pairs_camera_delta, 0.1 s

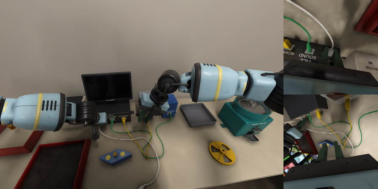R 7 110 508, -42 75 52, 90 26 36, 22. L -228 159 631, -6 43 90, -99 9 -11, 16. Base. Camera 558, 0 -78 -62

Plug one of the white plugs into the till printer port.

R: position x=+0 y=+0 z=+0 | L: position x=+2 y=+0 z=-1 grip=+14
